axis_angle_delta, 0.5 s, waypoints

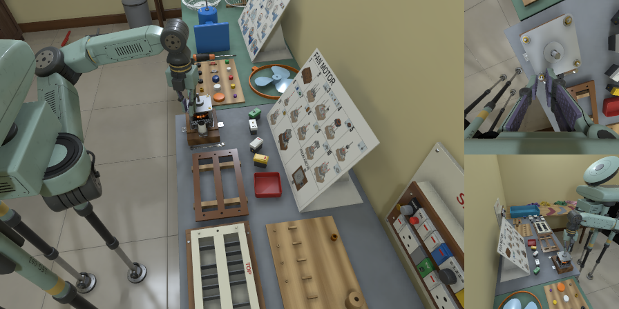R 510 306 133, 0 0 -100, 93 -36 0, 14. Base. Camera 571 -477 770, 6 66 -75, 99 -14 -4

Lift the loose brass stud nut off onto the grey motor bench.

position: -0.4 0.5 0.0; rotation: 0.00 0.00 -1.00 66.6
base: 0.0 0.0 0.0
